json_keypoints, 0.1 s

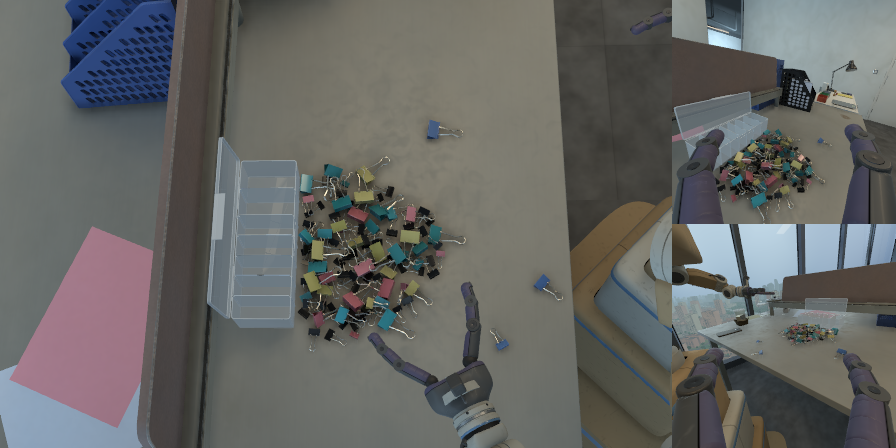R 273 -113 197, 8 99 -7, 99 -9 -13, 126, tips 0 -74 146, 0 74 147. L 245 482 242, 94 -32 -7, -31 -93 19, 126, tips 0 75 146, 0 -74 147. Camera 16 736 1553, 30 -19 -94, -69 -72 -7
{"right": {"points": [262.9, -232.2, 205.6, 200.8, -106.2, 206.3, 345.1, -119.7, 188.0], "thumb": [0.0, -74.4, 146.1], "index": [0.0, 73.6, 146.7]}, "left": {"points": [131.3, 521.2, 250.4, 222.2, 414.2, 255.8, 266.9, 550.5, 228.1], "thumb": [0.0, 74.6, 146.0], "index": [0.0, -74.1, 146.5]}}

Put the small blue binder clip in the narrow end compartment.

{"right": {"points": [263.0, -232.6, 186.6, 201.1, -106.5, 187.2, 345.4, -120.2, 168.9]}, "left": {"points": [131.2, 522.2, 231.0, 222.0, 415.2, 236.4, 266.8, 551.5, 208.7]}}
